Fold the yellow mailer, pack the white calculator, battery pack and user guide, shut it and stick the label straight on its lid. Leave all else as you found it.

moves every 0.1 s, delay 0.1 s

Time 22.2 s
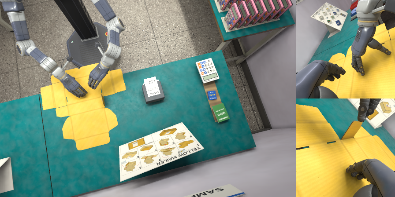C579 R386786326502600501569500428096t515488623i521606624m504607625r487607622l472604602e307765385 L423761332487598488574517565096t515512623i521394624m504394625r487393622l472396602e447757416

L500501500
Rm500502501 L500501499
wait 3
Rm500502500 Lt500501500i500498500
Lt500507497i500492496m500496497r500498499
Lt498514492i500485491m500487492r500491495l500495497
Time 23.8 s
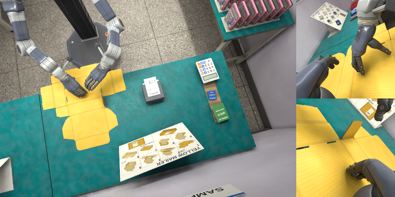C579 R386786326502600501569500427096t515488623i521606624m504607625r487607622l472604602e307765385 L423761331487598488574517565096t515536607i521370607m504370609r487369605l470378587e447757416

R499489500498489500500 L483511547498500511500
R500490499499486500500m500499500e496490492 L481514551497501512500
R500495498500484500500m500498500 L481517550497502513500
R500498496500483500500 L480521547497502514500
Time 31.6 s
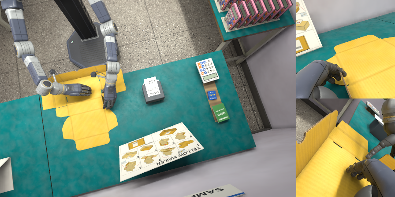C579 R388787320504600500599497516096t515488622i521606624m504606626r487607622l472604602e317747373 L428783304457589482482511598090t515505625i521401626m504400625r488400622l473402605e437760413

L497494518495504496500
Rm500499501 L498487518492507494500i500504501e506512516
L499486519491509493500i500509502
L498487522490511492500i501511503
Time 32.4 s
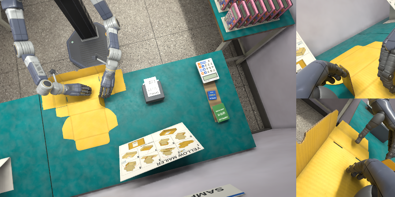C579 R388787320503600500599497517096t514488622i521606624m504606625r487607622l472604602e317747373 L427776321467589468510537593089t515505625i521402626m504400625r488400621l473402605e438773428

L499507522491512495500
L499510520491511496500
L499511514492508497500
Rm501499502 L499511506
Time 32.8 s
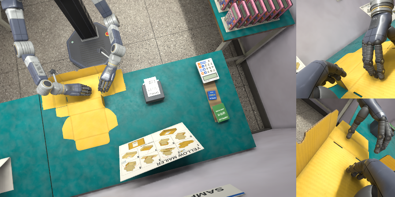C579 R388787320503600500599497517096t515488622i521606624m504606625r487607622l472604602e317747373 L427780329468586461527548583090t515505625i521401626m504400625r488400622l473401605e436779437

L499511502499501500500
L498515500t500502499
R499499501 L498517499
R499478501m502498501 Lt499505499
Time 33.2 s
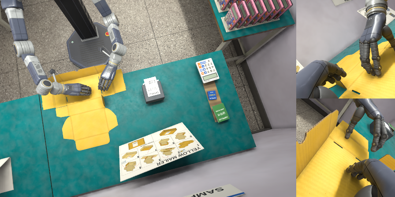C579 R388787320503600499599497517096t514489622i521606624m503607626r487607622l472604602e317747373 L427780331468585459529550582086t515502625i521401626m504400625r488400622l473401605e435780440

R494459499501503502500t501500500m501498500e492485492 Lt499506499
R483454498502508505500t501496500m500500499e485482491 Lt498507499
R471461498503511507500m499501499 Lt497508498
R464468496503514507500t501497500 Lt496509498
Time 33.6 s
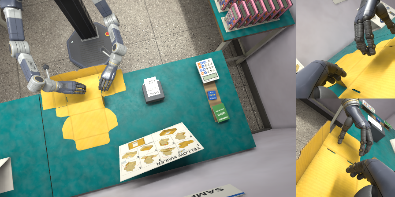C579 R383771320498600502600502509096t514489623i521606624m505605626r487607622l472604602e314742370 L427780331468586460529549582086t517501625i521401626m504400625r488400622l473401605e436780439

R461477495504516506500 Lt496510497
R461485495504516504500 Lt496510497
R462493495504516502500 Lt496511497
R464497495504517501500 L497516499t496511497
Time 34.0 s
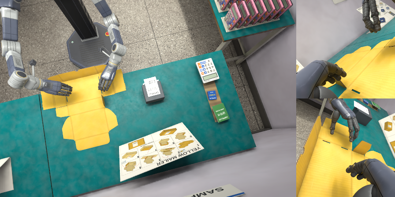C579 R365761319492599508599509486096t515488623i521606624m504606625r487607622l472604602e303740370 L427780331468586460529549582087t516503625i521401626m504400625r488400621l473401605e436780439

R465498494504517499500 Lt496511497
R467499494504517498500e476507508 Lt496512497
R468500494504517497500e477507509
R470500494503517496500e479509510 Lt496512497
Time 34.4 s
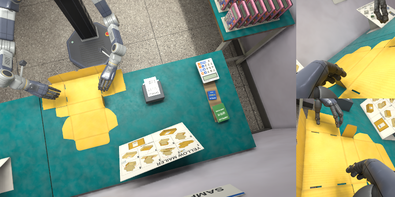C579 R350760317497599516592509461096t515488623i521606624m504606625r487607622l472604602e293743373 L427780330469586460529549582088t516503625i521401626m504400625r488400622l473401605e436780439

R477500495502513497500 Lt496513496
R490500498501506499500
Lt497514496
R502500500
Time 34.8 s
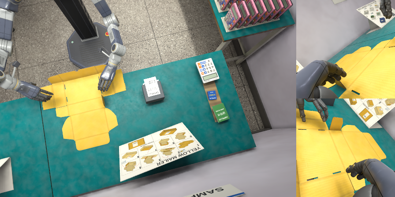C579 R342760315504598518585506448096t515488623i521606624m504606625r487607622l472604602e286746376 L427780330469586460529549582088t515504625i521401626m504400625r488400622l473401605e436780439

Lt497514495
Lt496515495
hold
R503501499
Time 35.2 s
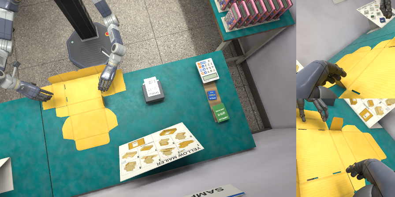C579 R342760315504598518585507448096t515488623i521606624m504606625r487607622l472604602e286746376 L427780330469586460529549582088t515504625i521401626m504400625r488400621l473401605e436780439

R504501499 Lt496515495
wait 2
Lt497515495
hold
Lt497514496
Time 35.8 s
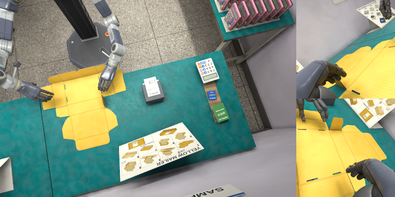C579 R343761315503598518585507448096t515488623i521606624m504606625r487607622l472604602e287746376 L427780330469586460529549582089t515505624i521401626m504400625r488400622l473401605e436780439

hold
Lt497512497
Lt497512496
hold
Lt497512496
Lt497511497
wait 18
Lt496512496
hold
hold
hold
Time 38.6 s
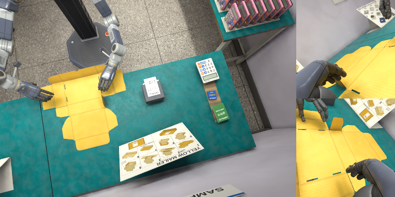C579 R343761315503598518585507448096t515488623i521606624m504606625r487607622l472604602e287746376 L427780330469586460529549582089t515504623i521401626m504400625r488400622l473401605e436780439

hold
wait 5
R514501502499493502500 L498502499
R526501504498486504500 L498488498499500502500t497512497
R532500506497484504500 L500473496501498503500
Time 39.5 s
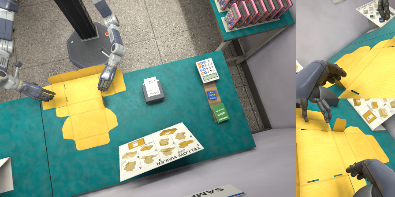C579 R346761315500598517589508454096t515488623i521606624m504606625r487607622l472604602e288745375 L426780330468587461530548583094t513510622i521401626m504400625r488400622l473401605e436780439

R531499508497484503500 L501465494504496504500t501497502
R531499509497483502500 L500470490509493505500t503491504
R533501508496483502500 L500479486513492506500
R535504506496484500500 L501486483514491506500
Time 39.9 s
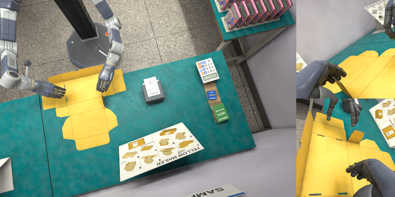C579 R360761318492599512597511477096t515488623i521606624m504606625r487607622l472604602e297741371 L426767326465588468520541589094t514510623i521401626m504400625r488400621l473401605e440775432

R537507506497484498500 L502490482514491506500t501498501
R537512506496484496500 L502493480514491508500
R537519505496485494500 L502497477513491509500t500499500
R535528504497486493500 L503500475512491510500
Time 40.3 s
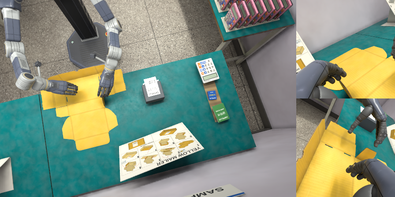C579 R377766320493600504600507501096t515488623i521606624m504606625r487607622l472604602e308739370 L427764318459589482504521598091t515506624i521401626m504400625r488400622l473401605e443765420

R530535503497488493500e518507504 L503501473511491511500
R518542502498493495500 L503503472510492511500
R507544502499497498500 L503508473509493510500
R502531502 L502524482505496506500
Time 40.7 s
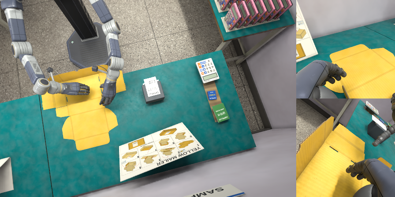C579 R388782320501600501599499516096t515488623i521606624m504606625r487607622l472604602e316743371 L428765306446583492490503599090t515506624i521401626m504400625r488400621l473401605e442753409

R500514501 L501538494
R498509501m499501500 L500540502
R498511501 L500532506
R498511501 L499518508
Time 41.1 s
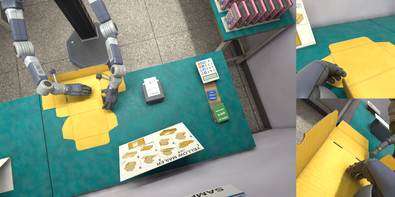C579 R389787320503600500599497517096t515487623i521606624m505605624r487607622l472604602e317746373 L428781304443582493488500599090t515506624i521401626m504400625r488400621l473401605e439753408

R498511501m499502501 L498506508
L498501507
L498499506
Rt501502501m498503502 L499496507497502499500e505506507
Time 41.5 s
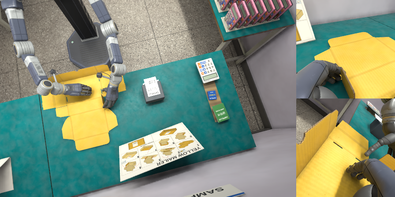C579 R389787320503600500599497517096t515487623i521606624m505605624r487607622l472604602e317746373 L428782306443582492487501599092t515506624i521397625m504400625r488400621l473401605e439757410

L499492509494505497500i500505501
L499490512493506495500i500506501
Rm497504501 L499490512493506495500i500507502
Rt500502501 L499494509495505497500i500508502
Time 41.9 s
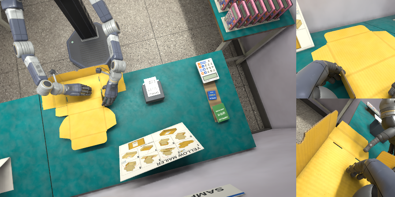C579 R389787320504600500599496517096t515487623i521606624m505605625r487607622l472604602e317746373 L428778310447584488493510599093t515505624i521397624m504399625r488400622l473401605e440760414

Li500509502m501503500
L499500502
Rm497505501 Li500509502m501504500
Rt500503501
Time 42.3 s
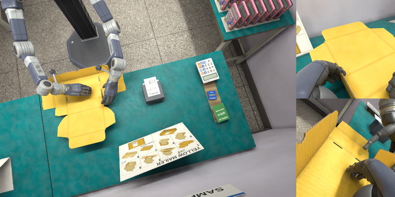C579 R389787320504600500598496517096t515487623i521606624m505605625r487607622l472604602e317747373 L428777311448584487496513599092t515505624i521399625m503399625r488400621l473401605e441762416

L499499504499502499500i500509502m501504501
Rm496505500 L498496512494505496500m501504501
Rm496505500 L498495519490508493500m501505501
Rm496505500 L498497522489509491500
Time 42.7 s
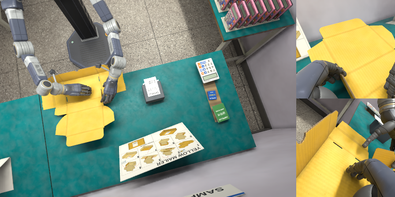C579 R389787320504600500598496517096t515487623i521606624m504607625r487607622l472604602e317747373 L428775314452586482503522598091t515505624i522402626m503397625r488400622l473401605e441765420

L497500523489509491500m502508500
L496503523489509491500
Rm498502500 L496506523489509491500i499502501m503512501
L496510522489508492500i499500500m503514501
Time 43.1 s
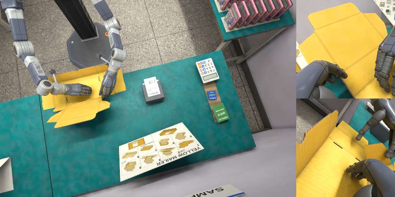C579 R389787320504600500599496517096t515487623i521606624m503608625r487607622l472604602e317746373 L428775322461588472516536592091t515505624i522406626m503394624r488400621l473401605e440771426

Rm499501500 L496513520490507493500i499499500m503515501
L496516517492506494500i499498499m503517501
L496518512494505495500i499497499m502518501
Rt501504501m500500501 L497519506i499497499
